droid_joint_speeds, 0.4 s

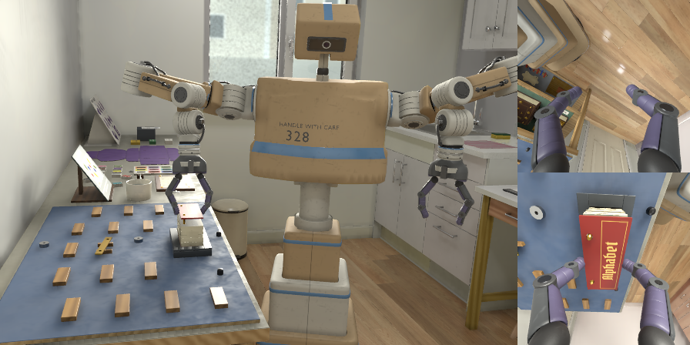R joints 122 63 -119 136 -73 0 51, 316 -339 114, 16 6 -98, -34 94 0, 53, tips 0 -36 146, 0 34 147. L joints 126 46 -121 120 -74 18 40, 344 316 151, 0 0 -100, 51 86 0, 68, tips 0 43 146, 0 -42 147. Torso joints 491. Base. Camera 1571 -21 518, -97 -10 -22, -11 99 3

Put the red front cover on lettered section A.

[-0.11, 0.00, -0.03, -0.02, 0.06, -0.12, -0.03, 0.69, 0.000, -0.003, 0.001, 0.000, 0.003, 0.001, 0.00, 0.00, 0.00, 0.00, 0.00, 0.00, 0.00, 0.46, 0.000, 0.000, 0.000, 0.000, 0.000, 0.000, 0.000, 0.000, 0.000, 0.000]
